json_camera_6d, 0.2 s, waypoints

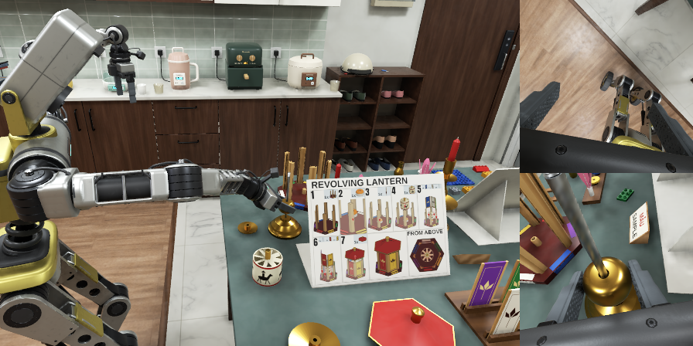R 90 106 1187, 74 38 56, 38 44 -81, 54. L -486 -282 1298, -3 89 46, 64 37 -67, 110. Base. Camera 746, 3 -88 -47
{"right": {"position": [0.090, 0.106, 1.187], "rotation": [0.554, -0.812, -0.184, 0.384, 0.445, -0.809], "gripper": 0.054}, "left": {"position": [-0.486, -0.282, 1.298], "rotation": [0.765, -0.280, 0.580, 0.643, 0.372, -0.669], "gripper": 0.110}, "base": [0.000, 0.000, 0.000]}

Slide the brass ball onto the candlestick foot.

{"right": {"position": [0.090, 0.125, 1.197], "rotation": [0.552, -0.813, -0.185, 0.384, 0.445, -0.809], "gripper": 0.044}, "left": {"position": [-0.486, -0.282, 1.298], "rotation": [0.765, -0.280, 0.580, 0.643, 0.372, -0.669], "gripper": 0.110}, "base": [0.000, 0.000, 0.000]}
